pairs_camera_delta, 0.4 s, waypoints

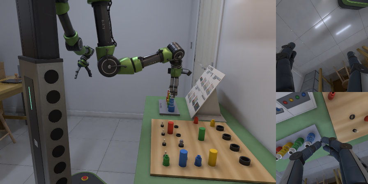R 207 0 1098, -4 97 22, -38 19 -91, 1, tips 0 -10 145, 12 8 147, -12 9 147. L -498 -143 1768, -2 97 26, -70 17 -69, 126, tips 0 75 145, 12 -74 147, -12 -74 147. Base. Camera 433, 2 -97 -26

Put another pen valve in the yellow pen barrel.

R: position x=+9 y=-53 z=+133 rotation rx=-0.5 ry=-0.1 rz=+0.2 grip=-1 thumb thumb_x=+0 thumb_y=+5 thumb_z=-2 index index_x=+0 index_y=-4 index_z=-2 middle middle_x=+0 middle_y=-5 middle_z=-2 | L: position x=+0 y=+0 z=+0 rotation rx=+0.1 ry=+0.0 rz=+0.0 | base forward=+0 left=+0 turn_left=+0.0
